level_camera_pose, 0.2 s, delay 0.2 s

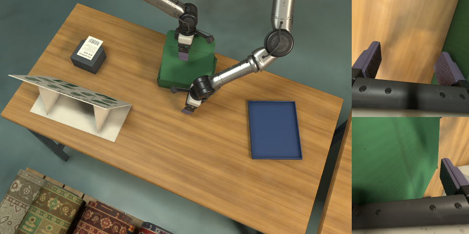R 26 1253 845, -4 98 -19, -22 -20 -96, 94. L 39 1414 676, -33 94 8, 23 0 97, 92. Base. Camera 1449, -1 92 39, 100 1 0
R507813461496598481478480404094 L510853419467594508523500597092 B500500500

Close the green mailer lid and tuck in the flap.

R506821460490591460479459411094 L510854420467594508523500597094
